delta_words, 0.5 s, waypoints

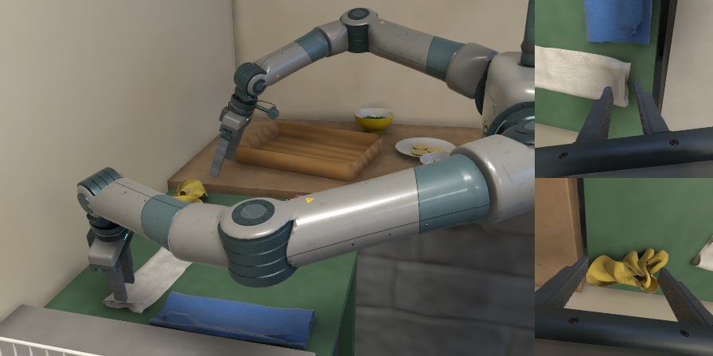R -147 555 1409, -36 93 11, -28 1 -96, 110. L -316 626 931, -7 95 30, -15 29 -95, 34. Base. Camera 694, -2 39 92, 100 4 0

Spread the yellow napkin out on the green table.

R right 1 tipaway 0 L right 47 up 60 away 30 tipnear 7 ccw 24 tipright 14 B500500500
